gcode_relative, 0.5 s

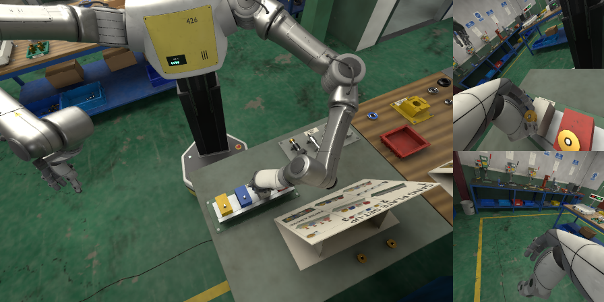R 540 -401 338, 35 -13 -93, -49 -87 -7, 51, tips 13 17 134, 26 84 135, 7 84 136, -11 43 71. L 571 178 104, 0 0 -100, 38 92 0, 22, tips 15 -32 134, 26 -69 135, 6 -71 135, -11 -43 69. Base. Camera 886 43 880, -55 3 -84, 18 98 -9

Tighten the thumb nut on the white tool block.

T1 G91 G1 X0.1 Y0.0 Z-0.1 A0.0 B0.0 C0.0 S50.4
T2 G91 G1 X-0.1 Y-0.4 Z-0.6 A0.1 B0.0 C-50.8 S5.4
T2 M100 (thumb) 2.6 -18.2 -8.2
T2 M100 (index) -1.9 9.1 -4.2
T2 M100 (middle) -0.6 8.4 -4.5
T2 M100 (ring) 0.0 -1.1 -4.6
